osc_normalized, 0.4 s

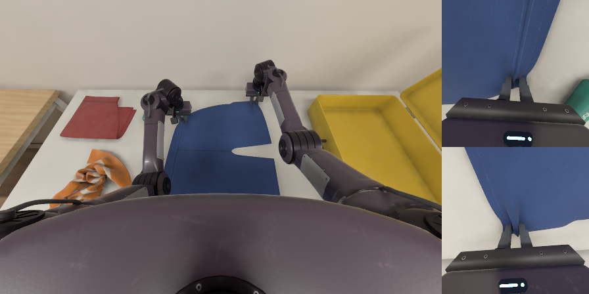R 705 -177 16, 17 0 -98, 0 100 0, 16. L 588 188 16, 18 0 -98, 0 100 0, 16. Base. Head 0 62. Camera 118 0 603, 47 0 -88, 0 -100 0

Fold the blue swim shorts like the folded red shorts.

[0.001, 0.027, 0.000, 0.002, -0.003, -0.001, 0.85, 0.000, -0.028, 0.000, 0.000, 0.005, 0.001, 0.87, 0.000, 0.000, 0.000, 0.000, 0.000]
